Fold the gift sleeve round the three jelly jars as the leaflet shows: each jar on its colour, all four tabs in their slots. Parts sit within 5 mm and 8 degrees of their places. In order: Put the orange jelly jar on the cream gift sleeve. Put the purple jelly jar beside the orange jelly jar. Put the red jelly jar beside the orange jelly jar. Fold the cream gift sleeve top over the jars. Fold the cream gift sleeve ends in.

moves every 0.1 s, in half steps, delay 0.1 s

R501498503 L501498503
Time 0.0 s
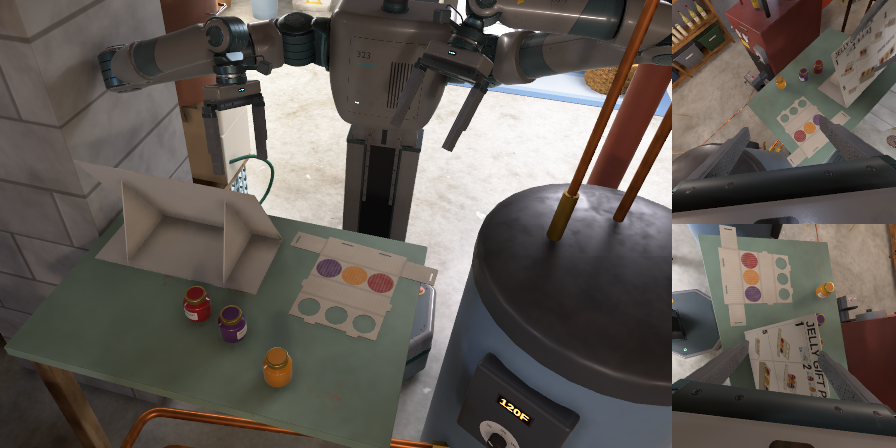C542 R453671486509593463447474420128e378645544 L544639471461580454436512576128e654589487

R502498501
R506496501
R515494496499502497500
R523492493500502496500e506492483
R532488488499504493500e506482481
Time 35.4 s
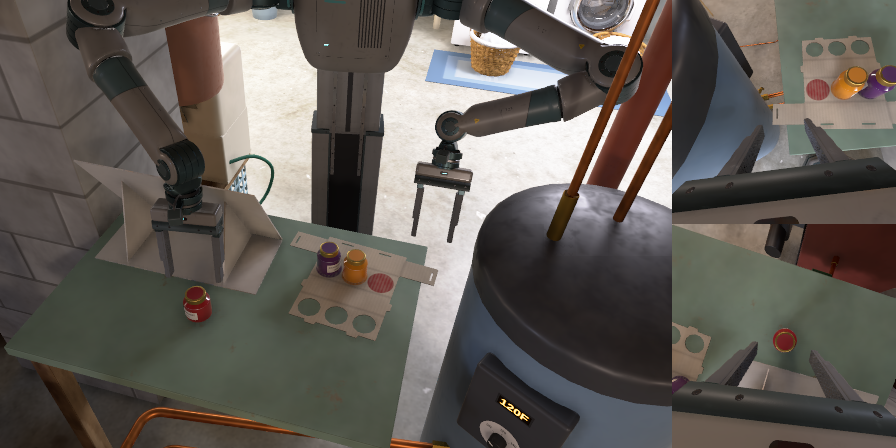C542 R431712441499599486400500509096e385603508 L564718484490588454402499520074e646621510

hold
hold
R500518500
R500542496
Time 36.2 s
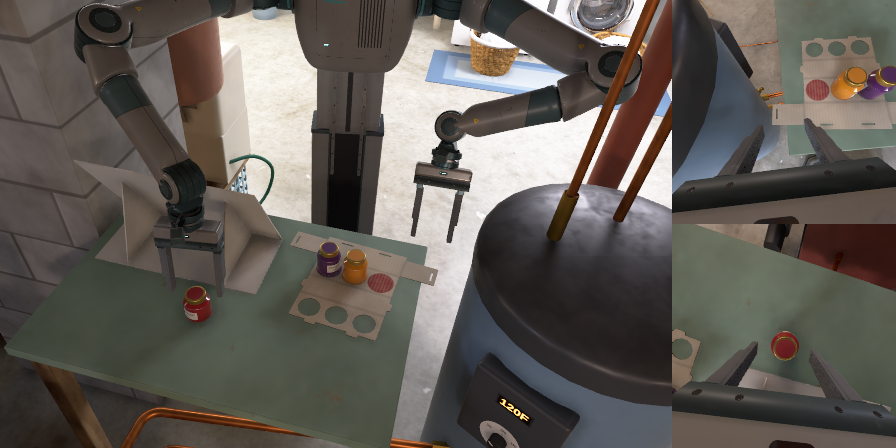C542 R431723439499599486400500509096e387609506 L563718484490588454402499520074e646621510

R498554495
R500542496
R499524497
R500510500
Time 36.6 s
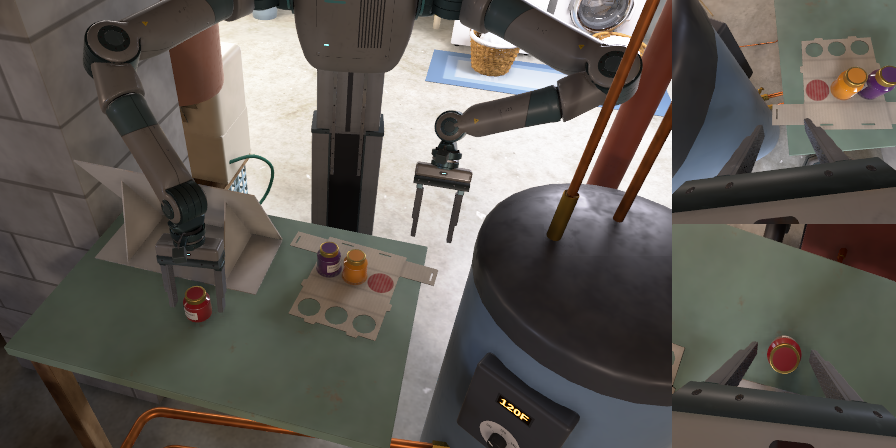C542 R431733437499599486400500509096e390617504 L563718484490588454402499520074e646621510

hold
hold
hold
R501498503500500500460
R501498503500500500460
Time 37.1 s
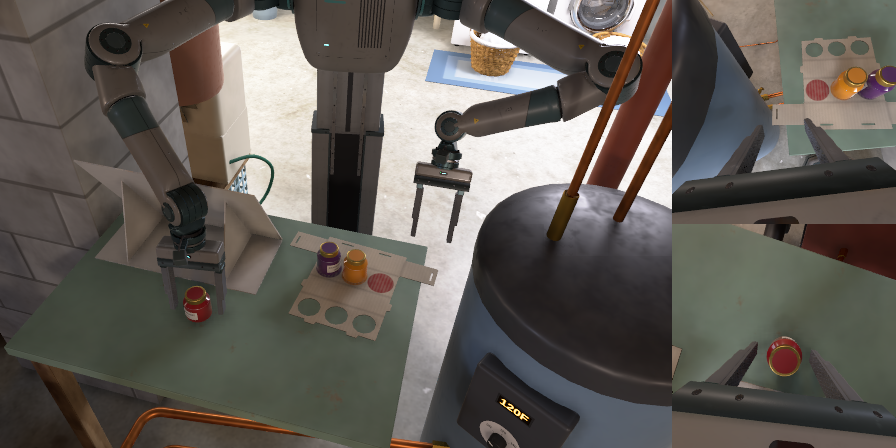C542 R431734437499599486400500509096e391618504 L563718484490588454402499520074e646621510

R501498503500500500460
R499498502500500500479
hold
hold
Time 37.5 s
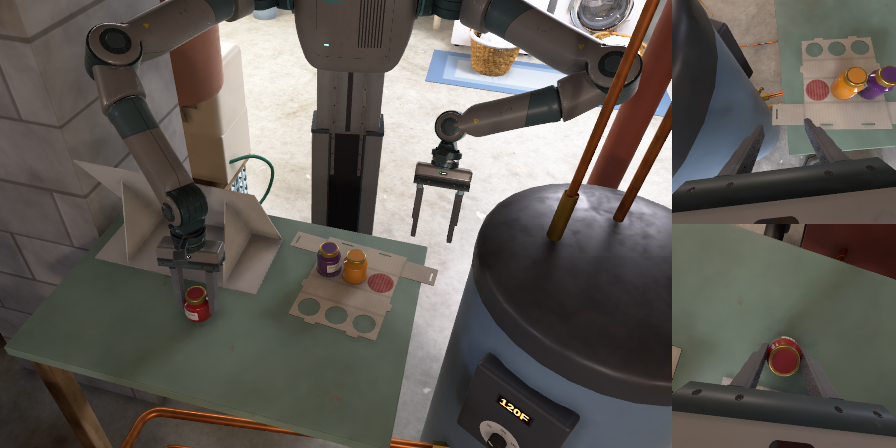C542 R431734437499599486400500509057e391618504 L563718484490588454402499520074e646621510

R501488503
R501472503
R501452503
R499442502
R500442504e496466500
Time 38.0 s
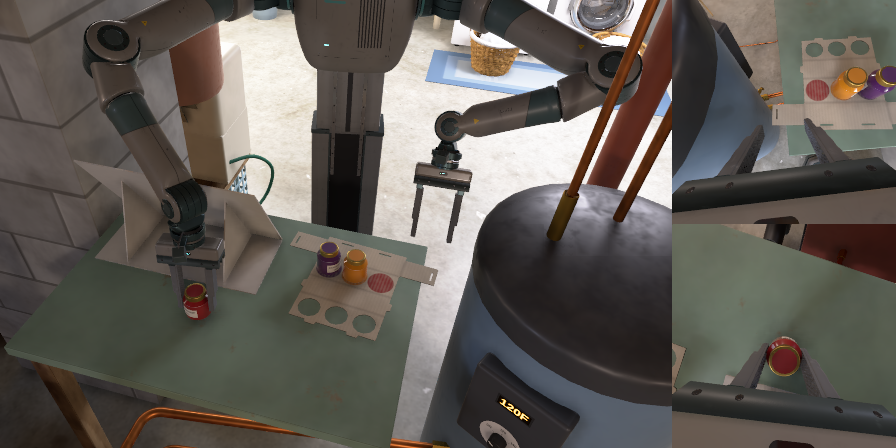C542 R431731437499599486400500509057e390616504 L563718484490588454402499520074e646621510

R501450503
R501464503
hold
hold
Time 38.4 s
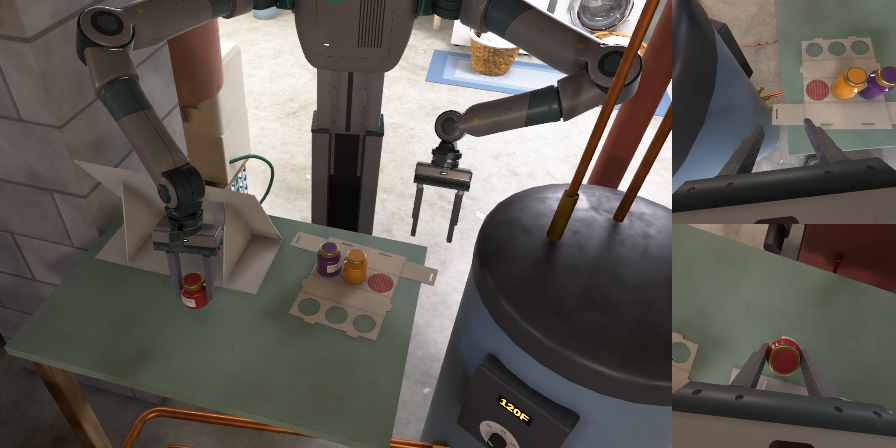C542 R431722437499599486400500509057e388610505 L563718484490588454402499520074e646621510

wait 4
R501496503
hold
hold
R528492502498496499500
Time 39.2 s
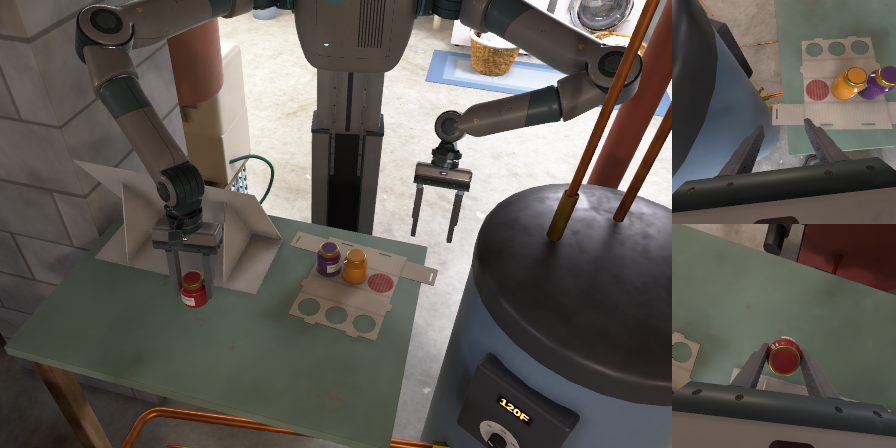C542 R431721437499599486400500509057e388610505 L563718484490588454402499520074e646621510

R557490499498490499500
R593488498499482502500
R615486499499478502500
R628486498500476500500e577500451
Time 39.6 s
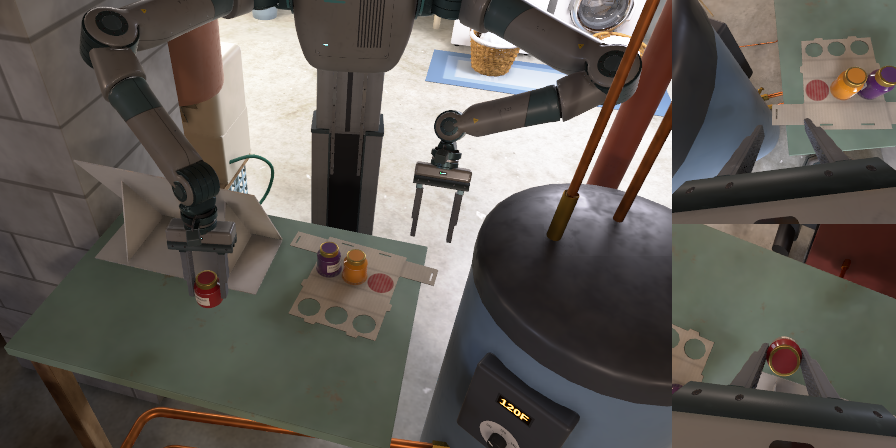C542 R444720436500599486400500501057e395609500 L563718484490588454402500520074e646621510

R632486498500476500500e580498455
R632484498500476500500e586498455
R632484498500474500500e590506457
R631484497499474497500e591508460
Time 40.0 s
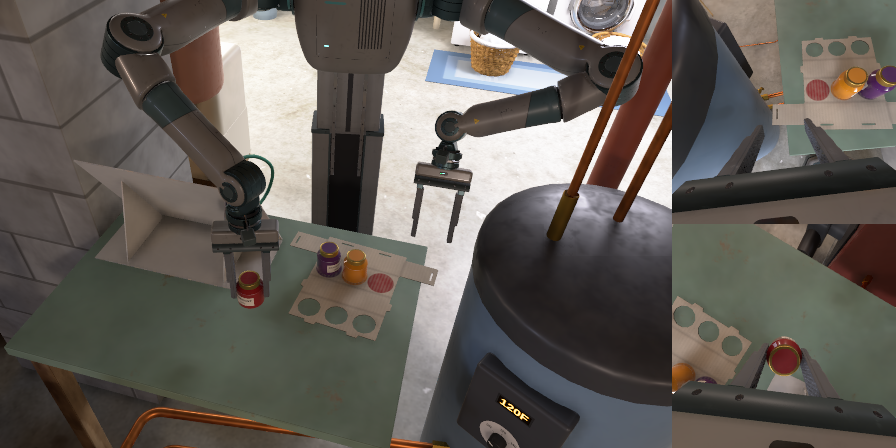C542 R467718435501599486401499486057e409609493 L563718484490588454402499520074e646621510

R632488500499474497500e593510463
R631484502498474499500
R631482506498474499500
R630484514500472500500
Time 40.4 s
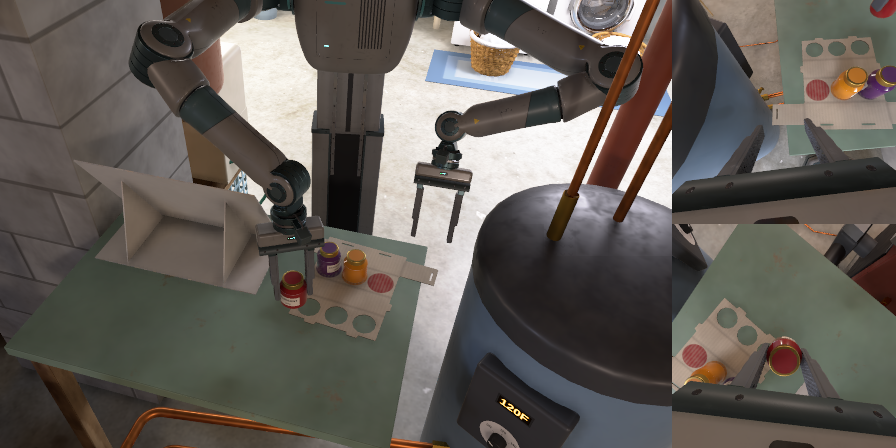C542 R487716435504599486404500472057e420609488 L563718484490588454402499520074e646621510

R629482521500472500500
R627482531498470499500
R623480542498470499500e587500487
R613480562498468499500e579492490
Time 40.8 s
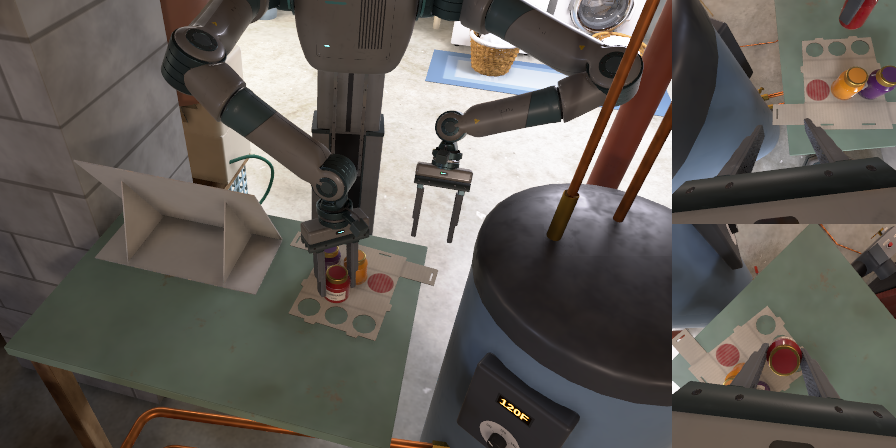C542 R510714439506599487410499456057e436610485 L564718484490588454402499520074e646621510

R602478576501466498500e567486493
R586480596501466498500e548486495
R571486604501468498500
R556514595500472500500
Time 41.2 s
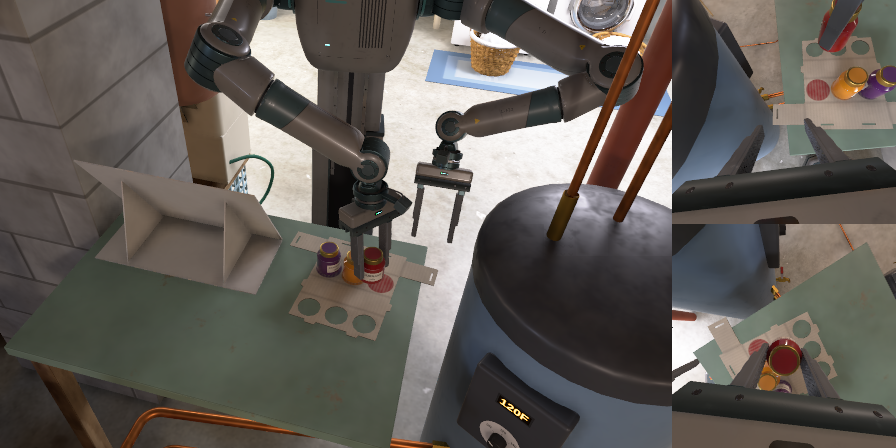C542 R527711452509599488421500439057e447607483 L564718484490588454402499520074e646621510

R542546578500478500500
R524576548
R511588525
R501580507501498498500
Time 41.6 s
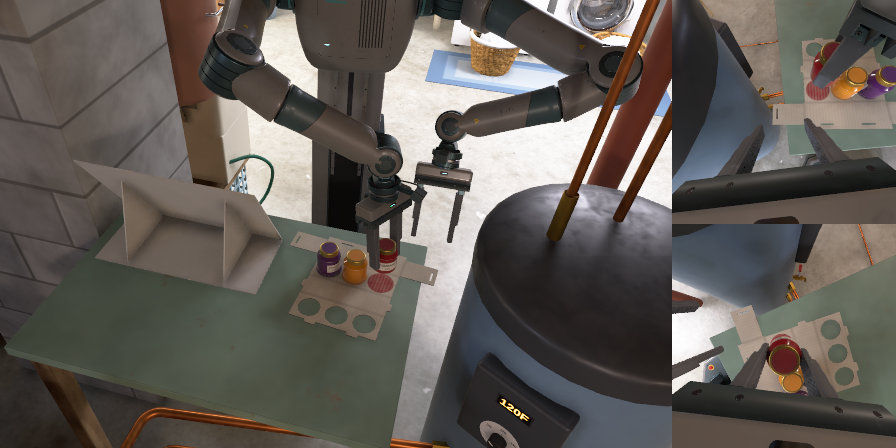C542 R535722464510599489428499430057e454614483 L564718484490588454402499520074e646621510

R498566504
R497550503
R498536505
R497520503
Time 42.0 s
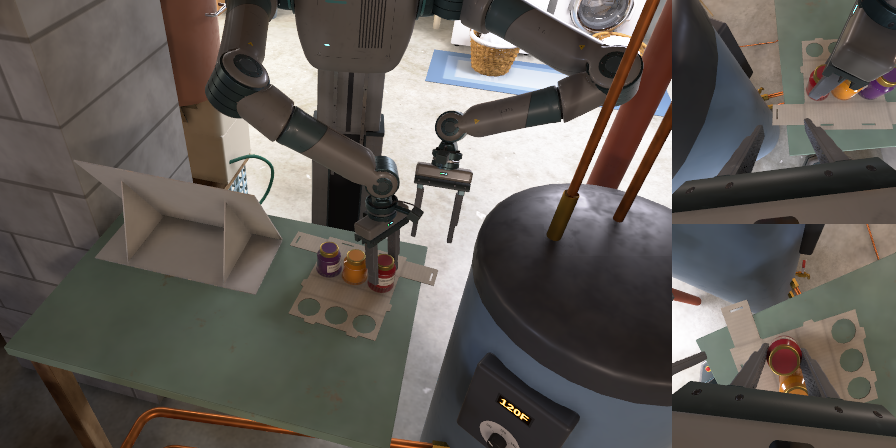C542 R535732464510599490429500430057e455621484 L563718484490588454402499520074e645621510

hold
R497500501
Re509498500
hold
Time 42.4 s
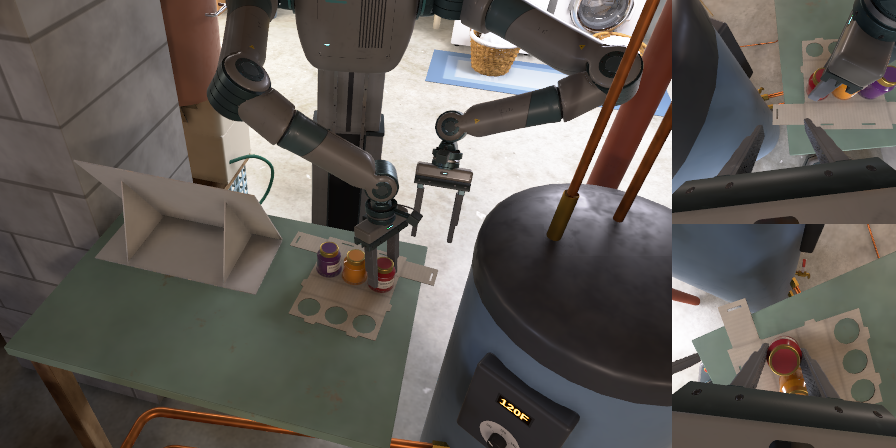C542 R535733464510599490429500430057e456623484 L564718484490588454402499520074e646621510

hold
hold
R497500501500500500518
hold
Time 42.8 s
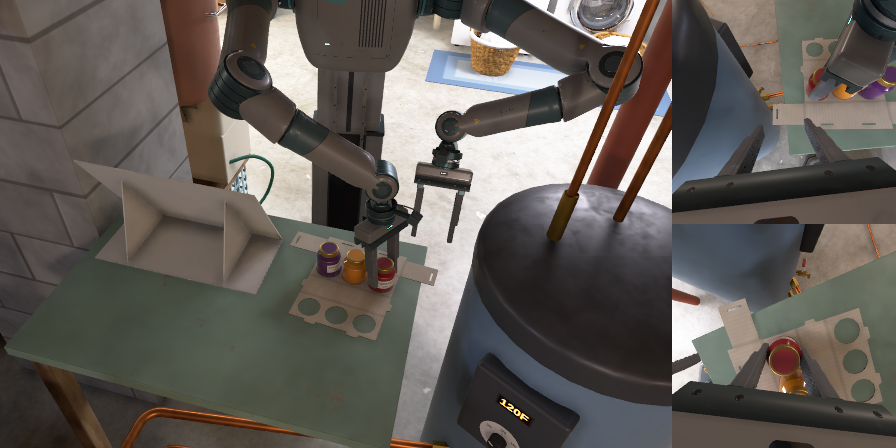C542 R535733464510599490429500430057e456622484 L564718484490588454402499520074e645621510

hold
hold
R498482504
R495458506
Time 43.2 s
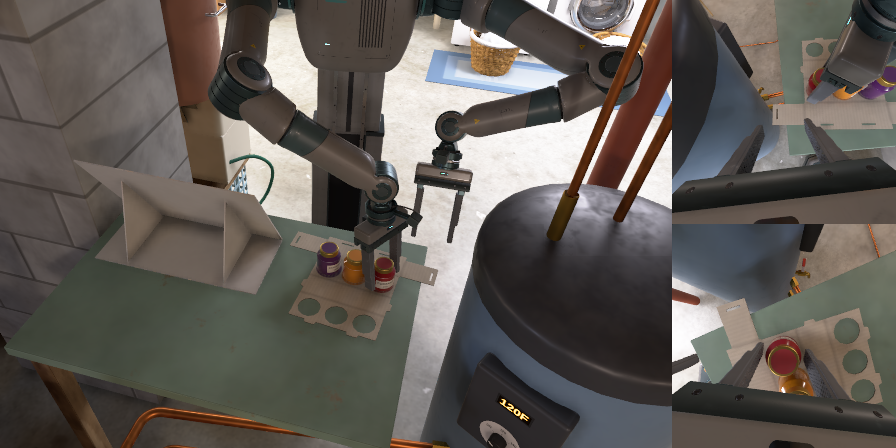C542 R535734464510599490429500430075e456622484 L564718484490588454402499520074e645621510

R491426509 L484504502497506501460
R490400513 L460516497491516505460
R486392507500506500469 L434524501484526506460
R477404498502514501500 L416526511481534509460
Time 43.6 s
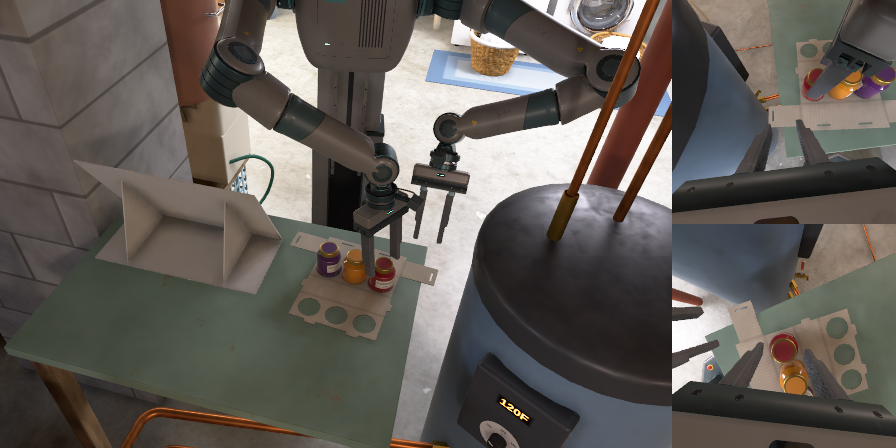C542 R534721465510599489429500430075e453615483 L560720483486587453403498525035e645622509

R466432487504526502500 L409522523478538510466e484578506
R459464479505534502500e478474501 L405516532477540512500
R454488471506542501500 L404510538476540514500
R453500468506544501500 L403502544476540514500
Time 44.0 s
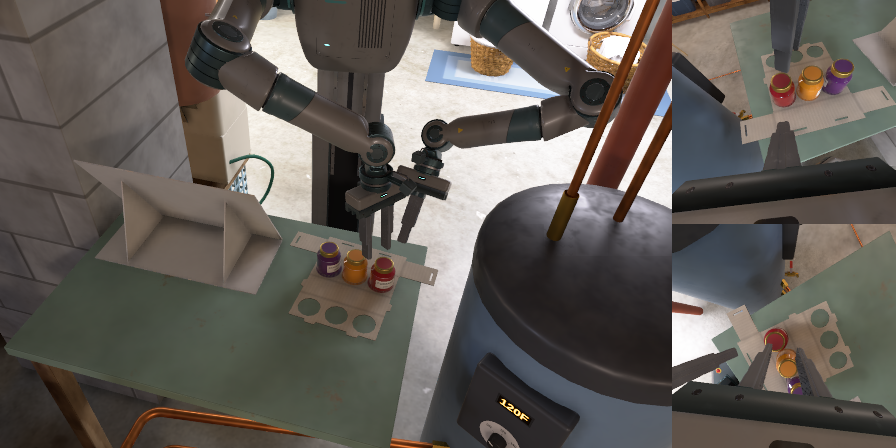C542 R527710462508599490417501445044e447605483 L542724487468578446413498549000e639637509

R451506467506546501500 L408504549479538513500
R451508467505544502500 L415508552480534511500
R451508467505544502500 L436518539485526509500
R453508468505544502500 L462530520491516505500
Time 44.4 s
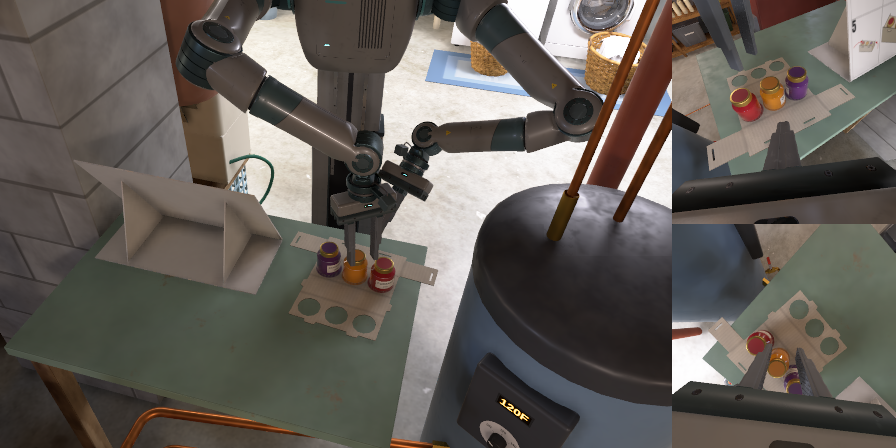C542 R520712456505600492406502466044e444606484 L529725494453570446424499565000e636644509

R453508468506546501500 L483530503
R451508467506546501500 L494520499
R451508467506546501500
R452508470505544502500
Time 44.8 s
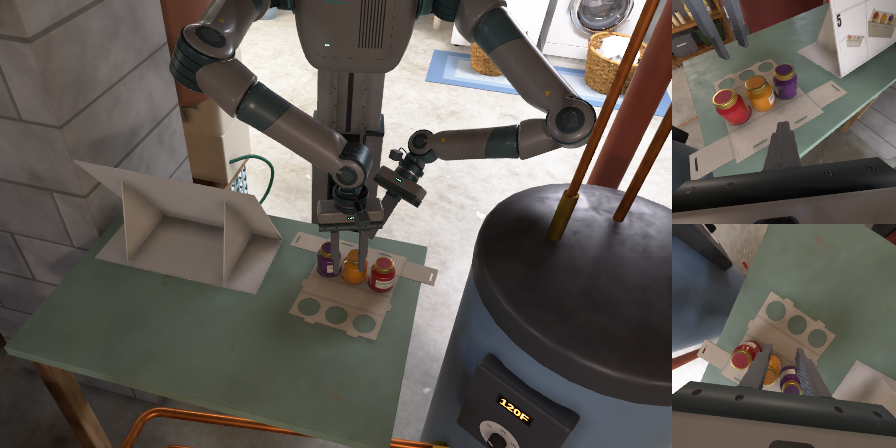C542 R512713450502600495400502493044e440608484 L526730495450568447427500568000e633650510

R451510467504544502500
R452518470504544502500
R456538471504540502500
R466564478504532502500
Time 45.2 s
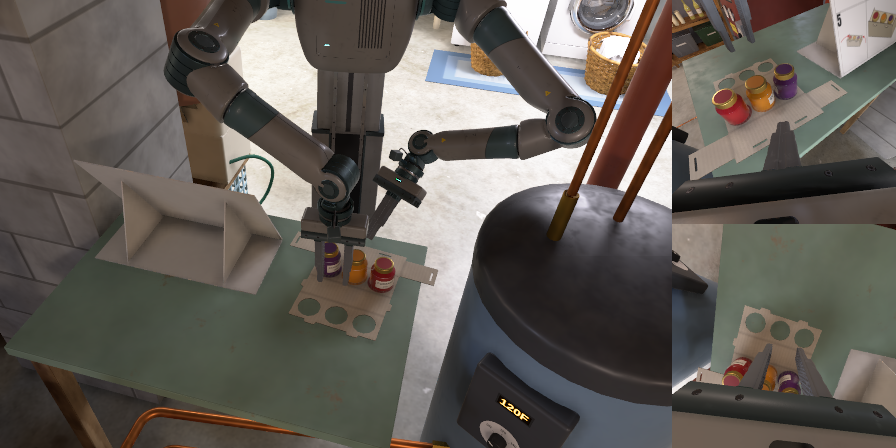C542 R504716444501600498402501520044e437611484 L526730495450568447427500568000e634650510

R476582485504522502500e518558504
R487586494502512501500
R495574498
R499558502
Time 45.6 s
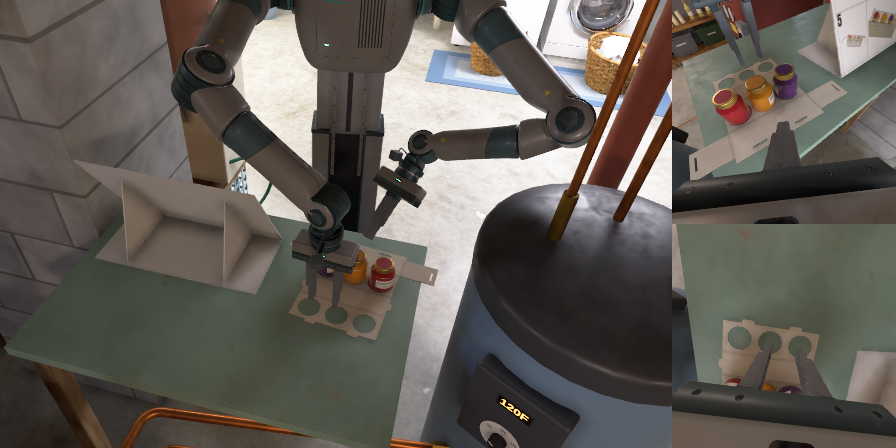C542 R500730441500600501405500532044e439620485 L526730495450568447427500568000e634649510

R499542502498500499500
R498532504
R498522504
hold
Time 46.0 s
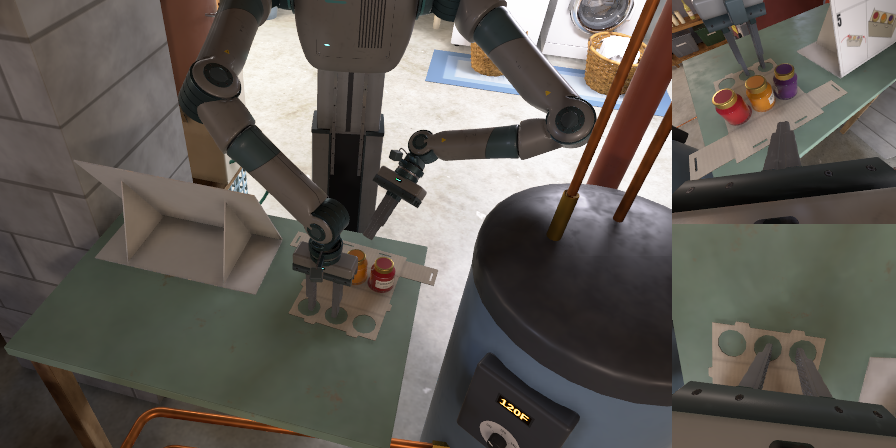C542 R500738442500600500405500533044e441627486 L526730495450568447427500568000e634649510

R499502502
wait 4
R497500503 L497500501
hold
hold
hold
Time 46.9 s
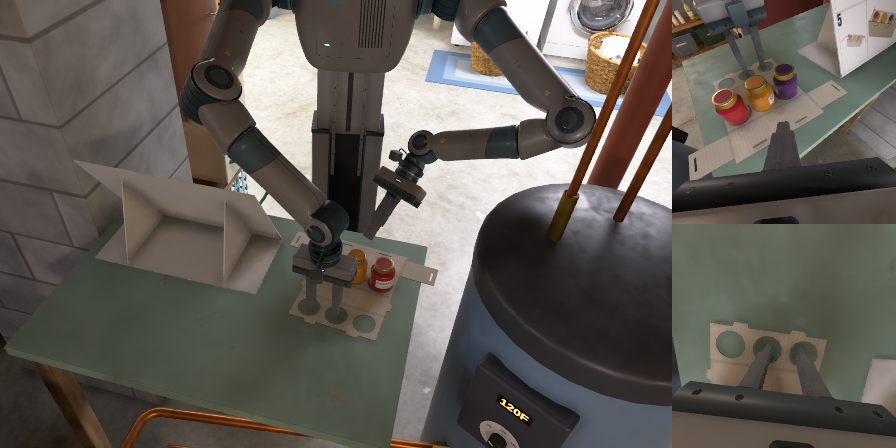C542 R500738441500600500405500532044e442627486 L526730495450568447427500568000e633650510

R497500503500500500469
hold
hold
R497502501
R497500501
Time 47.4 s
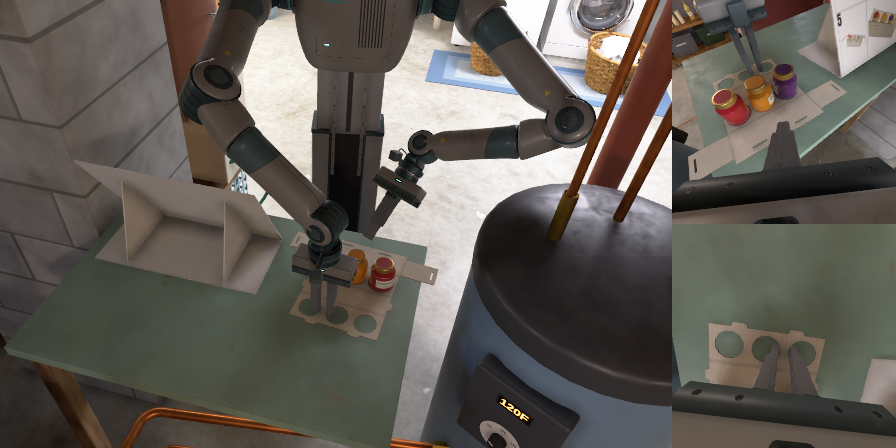C542 R500738442500600500405500532020e441627486 L526730495450568447427500568000e633650510

R495498502497500501500 L497498501
R495494502495500502490
hold
R495494502
R497494503497500501500
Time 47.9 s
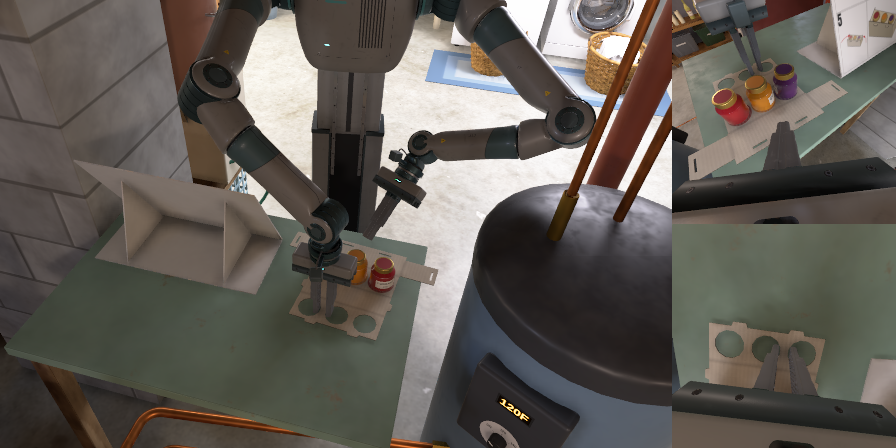C542 R500738442499600498405500532019e441626486 L526730495450568447427500568000e633650510

hold
hold
hold
hold
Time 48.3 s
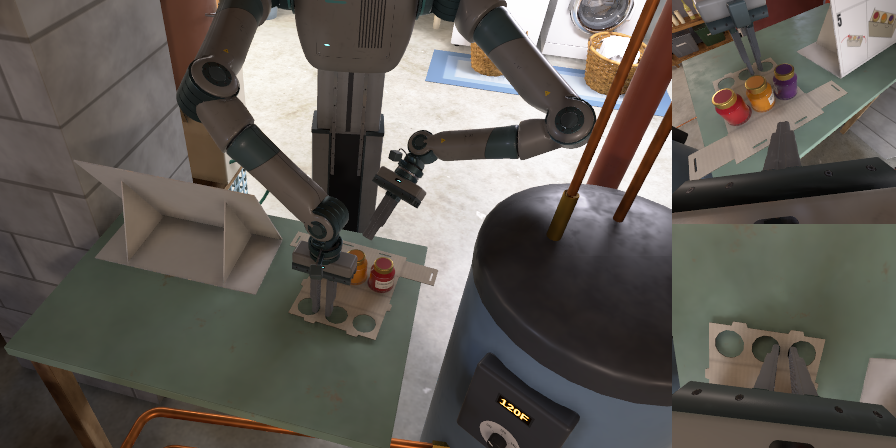C542 R500738442499600497405500532019e440625485 L526730495450568447427500568000e633650510

hold
B496501500
B484505500
B469510500
B460512501
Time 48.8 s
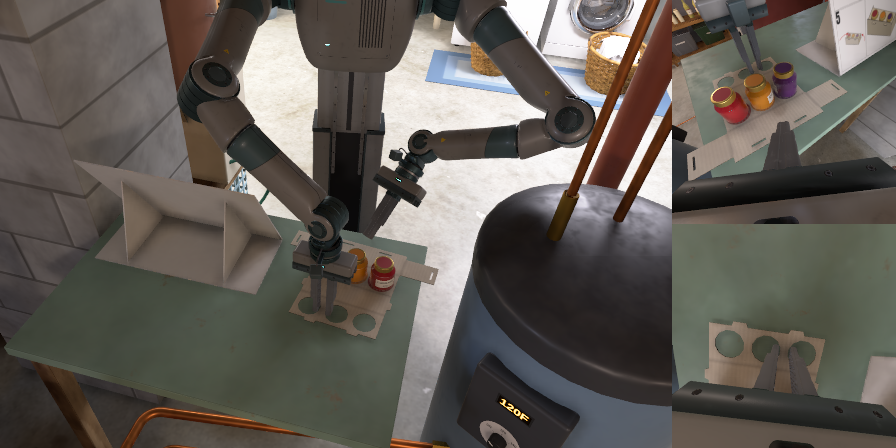C542 R500738444499600497406500533019e441625488 L527731498450569447427500568000e634650512

L504494515497500501500 B462512501
B472509501
hold
hold
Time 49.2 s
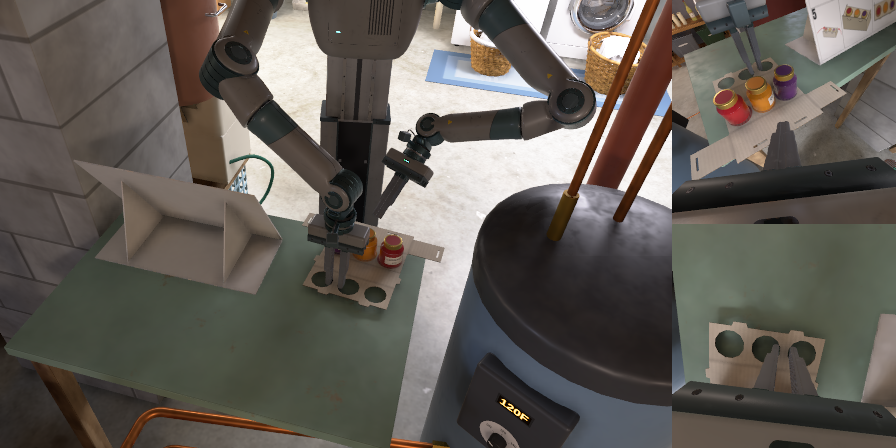C542 R507736462498600495405500532019e447625503 L533729516450567446427500568000e640650528

L491504485
hold
hold
hold
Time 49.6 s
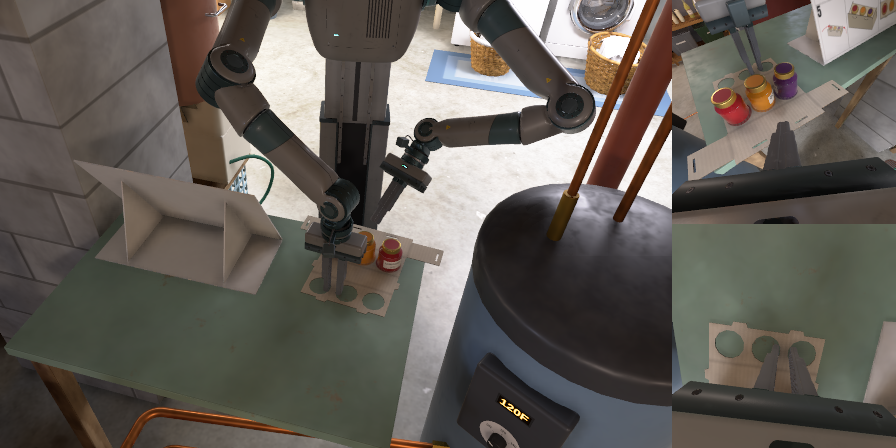C542 R505738458499600498405500532019e447626503 L531731512450568447427500568000e639650527

R502494510500500500500
hold
hold
hold
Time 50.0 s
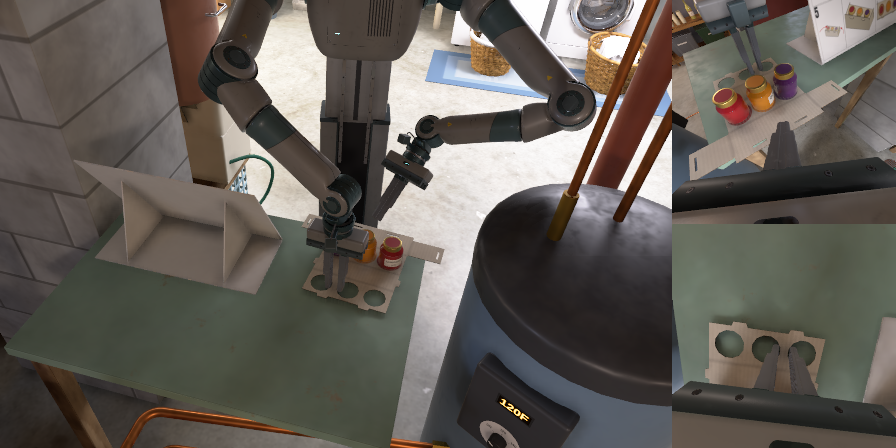C542 R506738460499600498405500532019e447626503 L532730513450568446427500568000e640650528

hold
hold
R498496504500500500500 L498498499
L492498483
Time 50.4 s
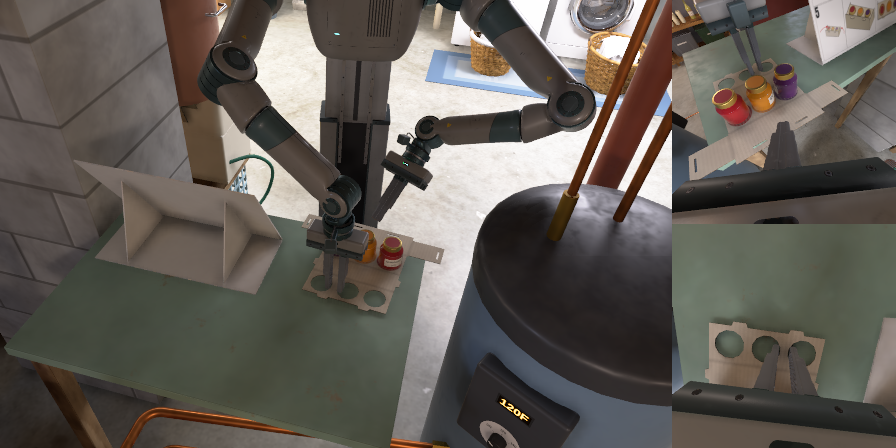C542 R506738460499600497405500532019e447626503 L532730513450568446427500568000e640650528

R498496504500500500500 L485498465
R498488504489500504500 L480502447
R498478504476500509500 L477508439
R499468506464500512500 L479518449
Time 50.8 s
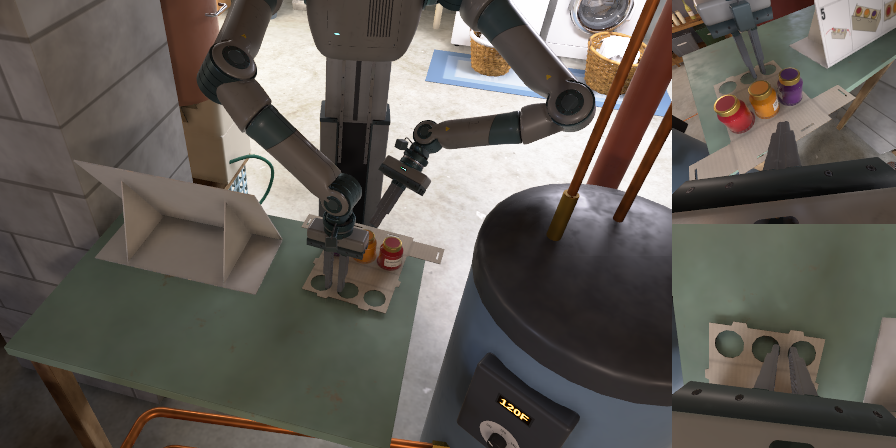C542 R506736460497600491405500532019e447623503 L529731505450568446427500568000e637648525

R500464509460500515500e509466495 L485526465
R501464512459500514500e508486497 L493528481
R502464514458500516500e512496499 L497526492
R503464517456500515500e523498497 L497520497
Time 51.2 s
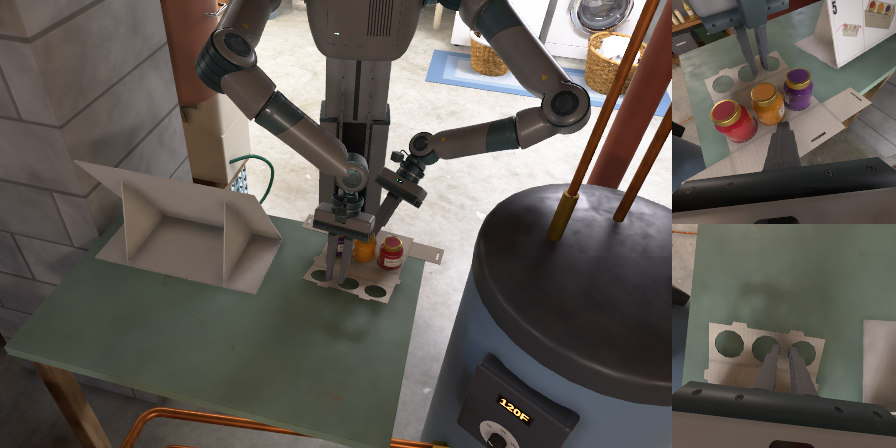C542 R506731460489595469405500533019e447618502 L528735500450568446427500568000e635648524

R505462518456498515500e537500497 L498512499
R506466520460498515500e543504497 L499512502
R506470520466498513500e545508498 L501512503
R506474520474498510500e536504499
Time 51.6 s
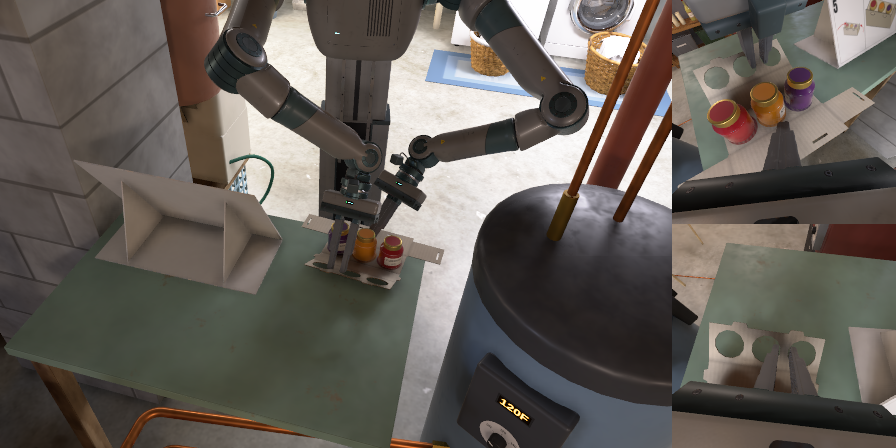C542 R507725463480580443405500533019e454618502 L527736500449567446427500568000e634650524

R506478520481498507500e533506500
R505482518488498503500e524502500
R504484515492500503531
R502482510505500498500
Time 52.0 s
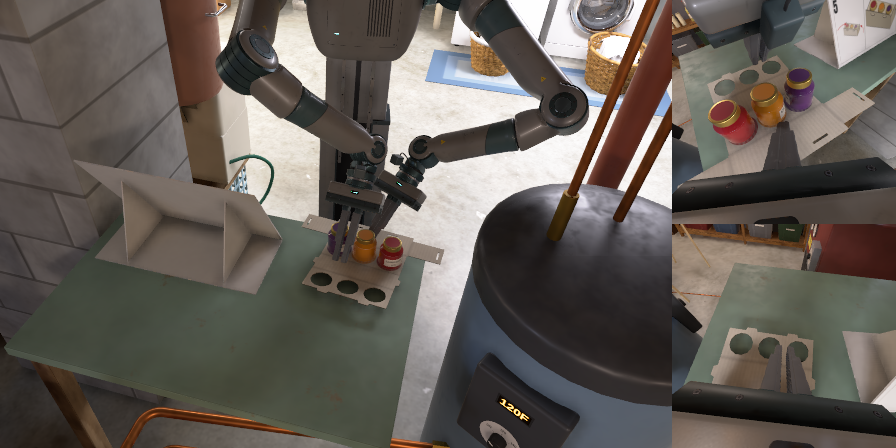C542 R508721466478573435405500532020e459618501 L527736499449567446427500568000e634650524

R501478503520500494500
R500482471534500489500
R499494438541500486500
R503508411547500484500
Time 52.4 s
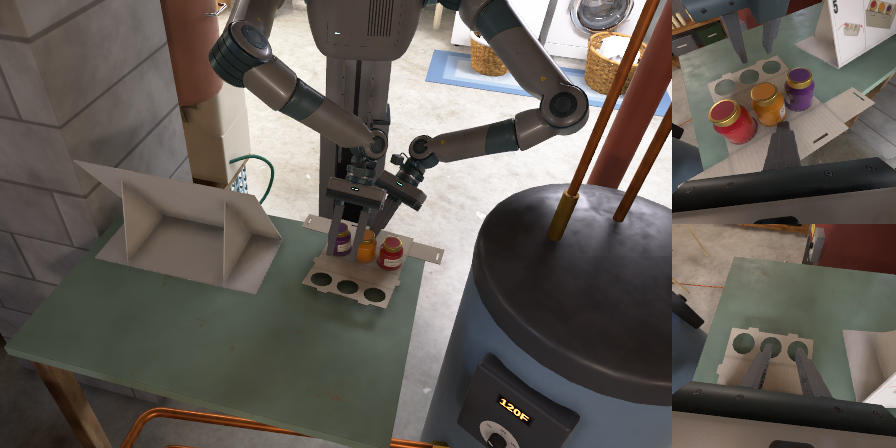C542 R509719464481581445405500532044e455614501 L527736499449567445427500568000e634650524

R503520401547500484500
R501532406546500481500
R499542419546500481500
R498558446546500481500
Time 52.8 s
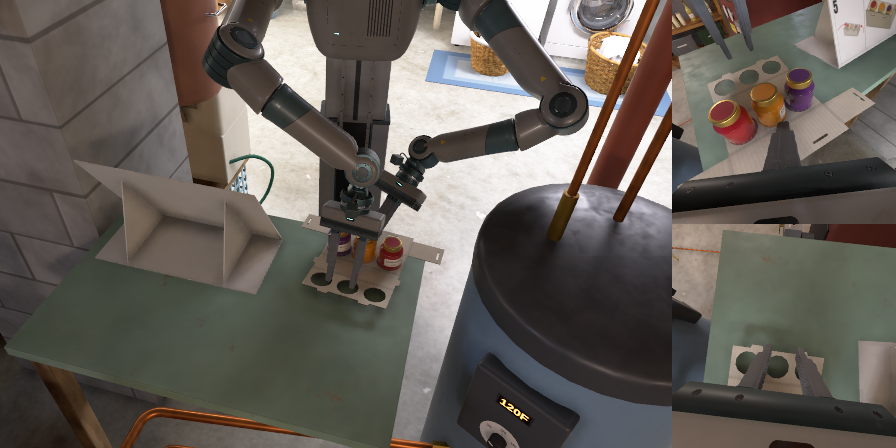C542 R509724446490596474405499533044e452618502 L527736499449567445427500568000e634650524

R498570475543500482500
R500568504535500485500
R504554521527498488500
R504530521516498494500
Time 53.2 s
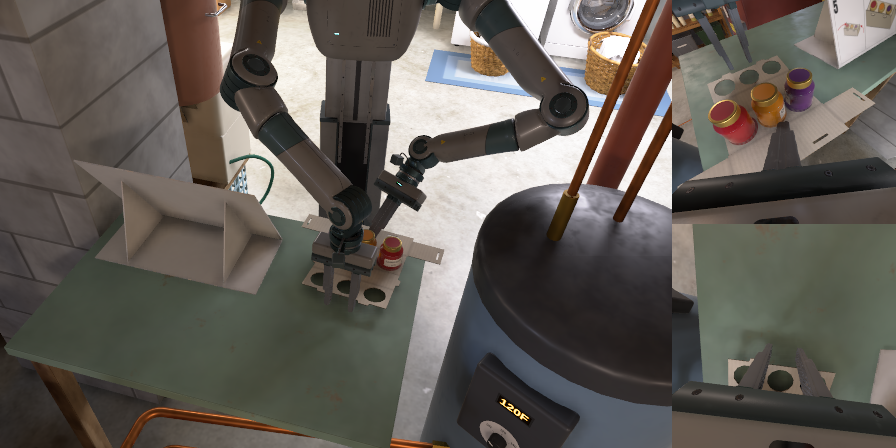C542 R509734443498600495405500533044e457629503 L527736499449567446427500568000e634650524

hold
hold
hold
hold
R501502513500502500500
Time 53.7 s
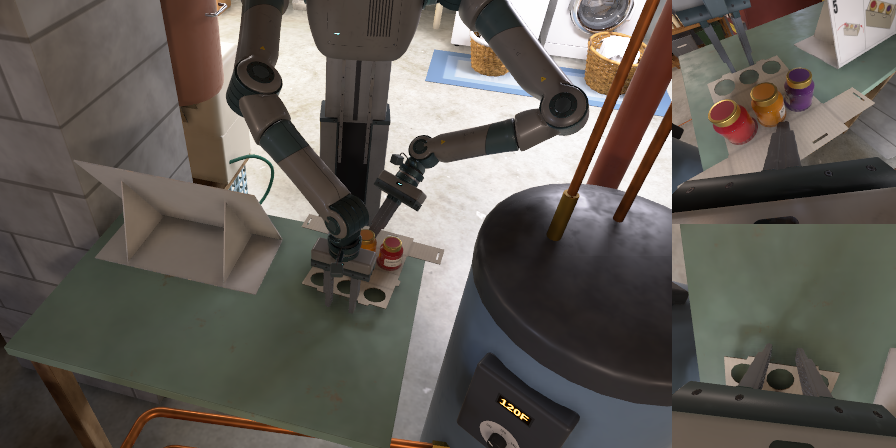C542 R510737445500600500405500532044e460634504 L527736499449567446427500568000e634650524

R503500523
R504476526495502502500
R505446524488500503500
R508430530479500508500
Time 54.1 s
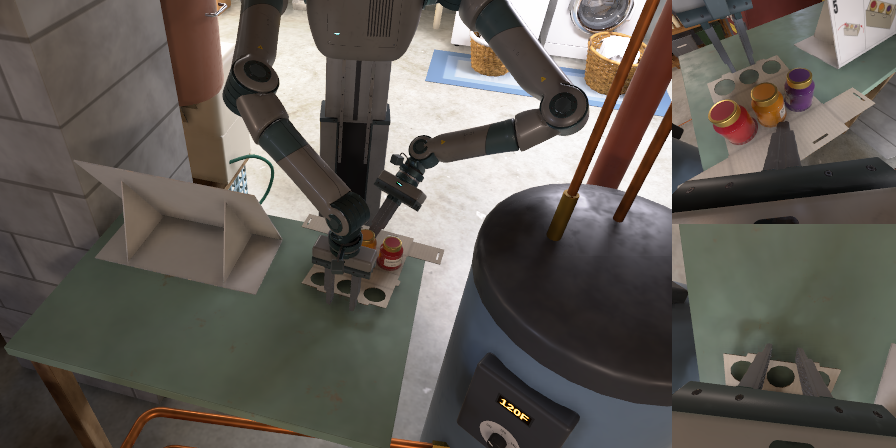C542 R510736447499600499406500533044e457632504 L527736499449567446427500568000e634650524

R510426535471500511500e473414488
R510434537464500512500e487416490
R510444537461500513500e503426493
R511454538460500515500e520440496
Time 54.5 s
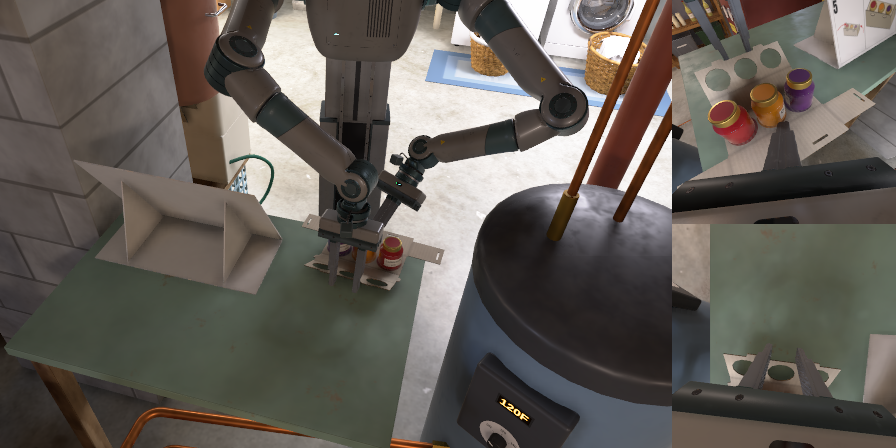C542 R511724450494598481406500533044e451617502 L527736499449567446427500568000e634650524

R512460541460500515500e532452497
R514464546463500514500
R516466551468500512500
R517474556476500509500
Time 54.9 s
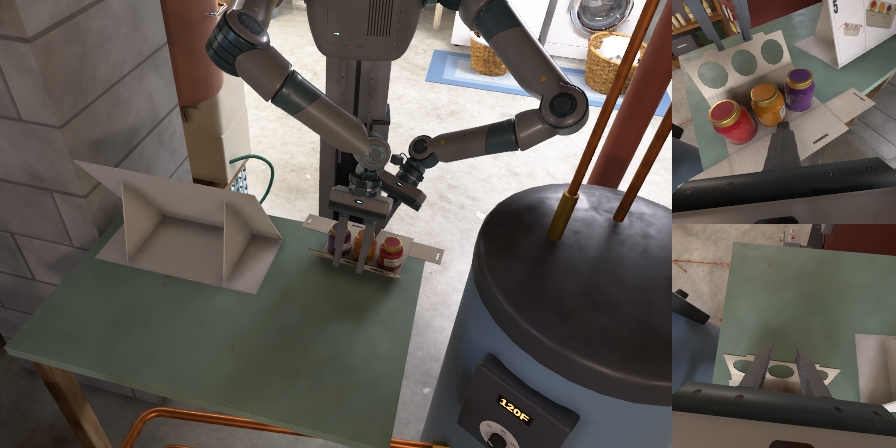C542 R514715457484588455406500533044e457606501 L527736499449567446427500568000e634650524

R518480557484500506500
R517490554497500501500
R516498553510500498500
R517504554519500493500e496496500
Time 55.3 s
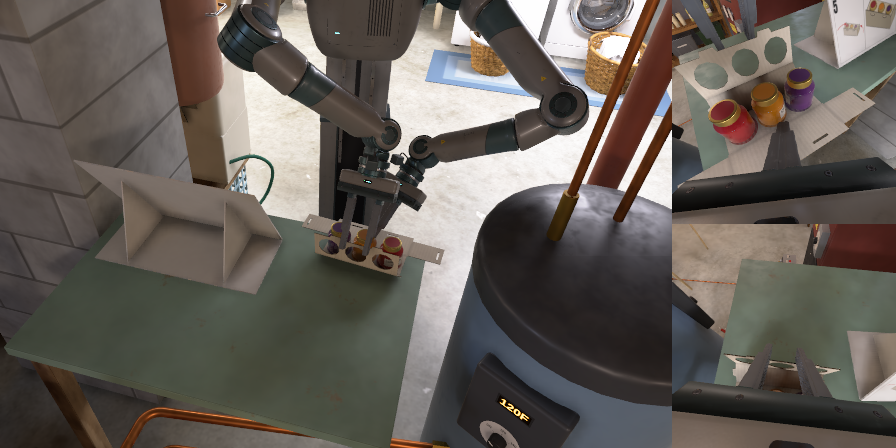C542 R516712465482583447406500533044e460605501 L527736499449567446427500568000e634650524

R517508556521500492500
R515508549519500493500
R512508542515500496500
R510506535510500498500
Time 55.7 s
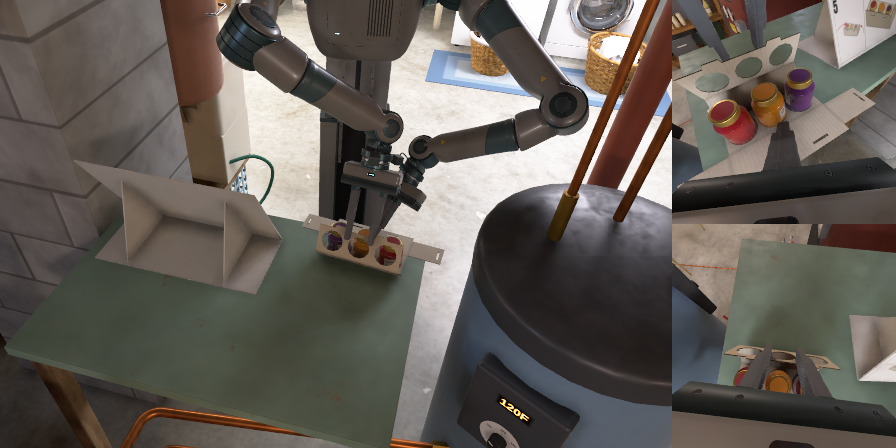C542 R519713474485589456406500533044e460605501 L527736499449567446427500568000e634650524

R508504530505500498500
R509504528503500497500
R507504527505500498509
R508508530513500495500
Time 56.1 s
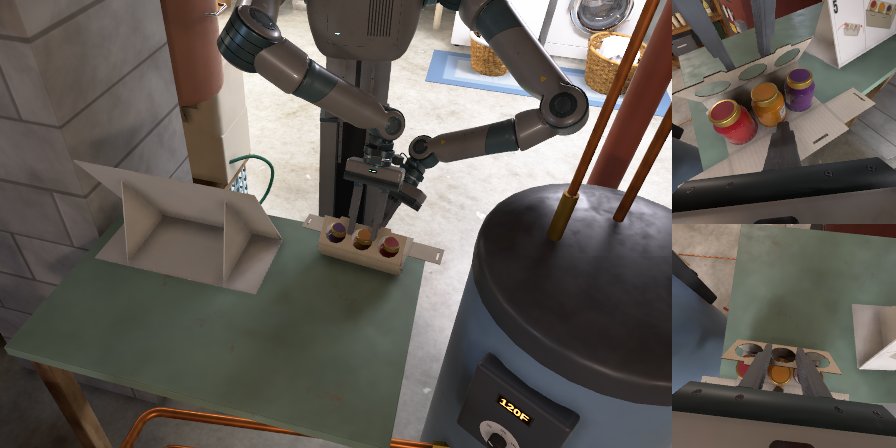C542 R521714480486591460406500533044e460606501 L527736499449567446427500568000e634650524

R508510530519500493500
R505510522516500494500e486504498
hold
hold
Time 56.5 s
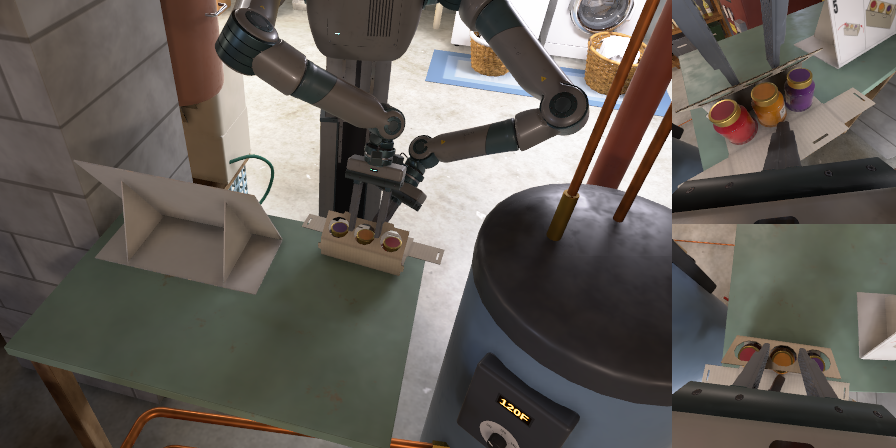C542 R523715484489594468406500533053e458607501 L527736499449567446427500568000e634650524

hold
hold
hold
hold
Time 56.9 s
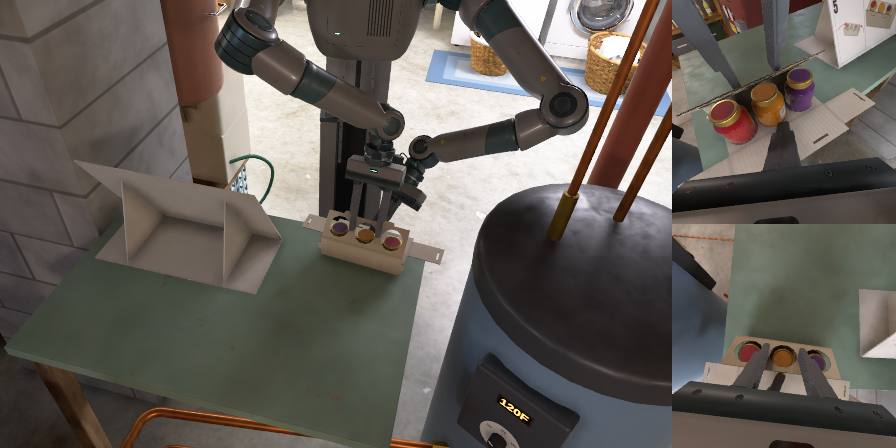C542 R523716484489594469406500533053e458607501 L527736499449567446427500568000e634650524

hold
R500504504505500498500
R500508509508500497500
R500512509513500495500
